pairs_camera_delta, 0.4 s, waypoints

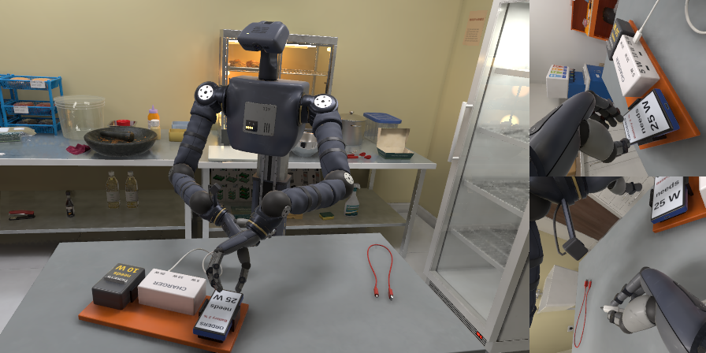R 5 173 1100, 96 11 24, 7 77 -63, 0, tips 14 33 125, 17 52 126, 6 45 63, -10 43 56, -22 41 51. L -84 258 870, -4 97 -24, 100 5 5, 28, tips 15 -25 124, 21 -68 126, 4 -68 125, -12 -69 122, -28 -71 109. Base. Camera 666, 6 -93 -35

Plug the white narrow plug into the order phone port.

R: position x=-35 y=+30 z=-35 rotation rx=+16.3 ry=+22.8 rz=-1.5 grip=-1 thumb thumb_x=+2 thumb_y=+11 thumb_z=-3 index index_x=+2 index_y=-10 index_z=-4 middle middle_x=+0 middle_y=+0 middle_z=+0 ring ring_x=+0 ring_y=+0 ring_z=+0 little little_x=+1 little_y=+0 little_z=+1 | L: grip=+1 thumb thumb_x=+0 thumb_y=-1 thumb_z=+1 index index_x=+0 index_y=+0 index_z=+0 middle middle_x=+0 middle_y=+0 middle_z=+0 ring ring_x=+0 ring_y=+0 ring_z=+0 little little_x=+0 little_y=+0 little_z=+0 | base forward=+0 left=+0 turn_left=+0.0
